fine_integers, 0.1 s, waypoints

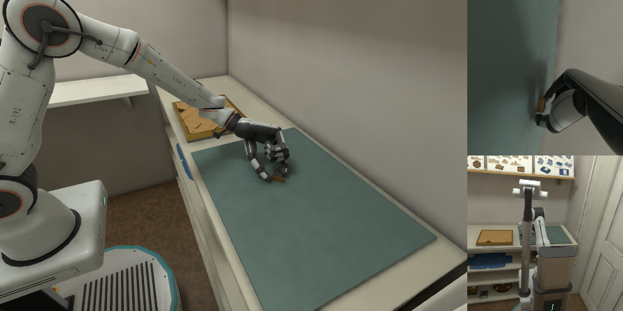R 714 -76 867, -1 -82 -57, 100 -1 0, 21, tips 21 36 177, 22 96 178, 9 62 105, -14 57 94, -30 55 85. Base. Camera 398 -493 1326, 31 73 -61, 92 -39 0
71421,-7617,86723,16471,16270,-8646,2129,2148,3643,17667,2184,9581,17771,882,6223,10538,-1365,5727,9382,-2980,5541,8452,0,0,0

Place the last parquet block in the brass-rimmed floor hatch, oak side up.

71476,-7571,86698,16543,16273,-8580,1000,2167,4528,17669,2207,8986,17781,858,6154,10595,-1385,5724,9390,-3001,5541,8401,-19,25,0
